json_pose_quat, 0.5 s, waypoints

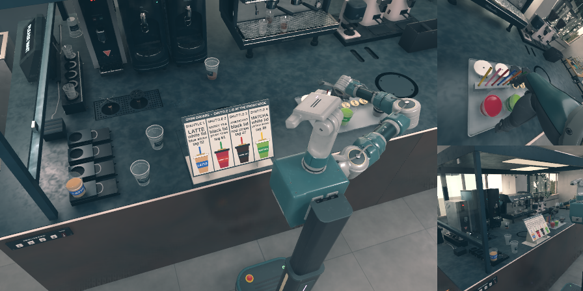R 589 -464 195, 1 1 -100, 80 -60 0, 96, tips 15 -11 123, 23 105 125, 6 105 125, -10 40 66, -21 39 60. Base. Camera -513 498 1438, 61 -19 -77, -30 -95 0
{"arm": {"position": [0.589, -0.464, 0.195], "rotation": [0.004, -0.895, -0.446, -0.005], "gripper": 0.096, "thumb": [0.015, -0.011, 0.123], "index": [0.023, 0.105, 0.125], "middle": [0.006, 0.105, 0.125], "ring": [-0.010, 0.040, 0.066], "little": [-0.021, 0.039, 0.060]}, "base": [0.000, 0.000, 0.000]}

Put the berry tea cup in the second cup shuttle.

{"arm": {"position": [0.590, -0.469, 0.157], "rotation": [0.002, -0.896, -0.444, -0.008], "middle": [0.006, 0.105, 0.126]}, "base": [0.000, 0.000, 0.001]}
